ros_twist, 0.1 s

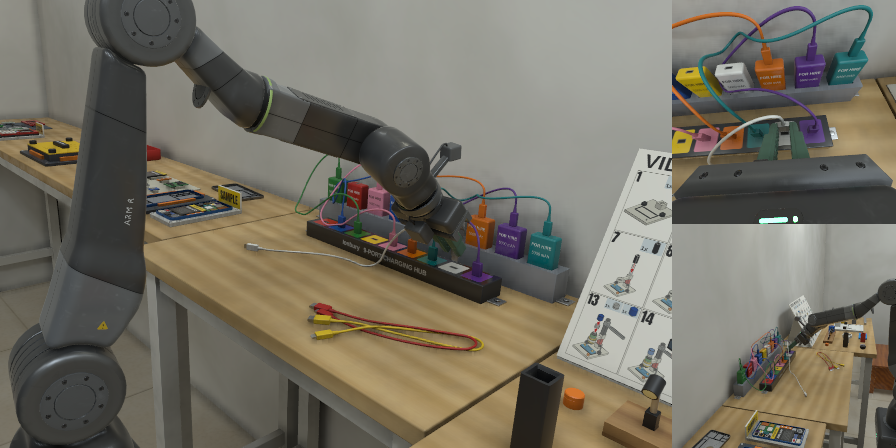R 636 -136 74, 71 1 -71, 0 -100 -1, 15. Base. Camera -130 -672 385, 65 70 -29, 74 -67 4

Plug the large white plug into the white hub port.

twist: {linear: {x: 0.001, y: 0.000, z: -0.008}, angular: {x: 0.00, y: 0.00, z: 0.00}}
gripper: {position: 0.000}
cmd_vel: {linear: {x: 0.000, y: 0.000}, angular: {z: 0.00}}
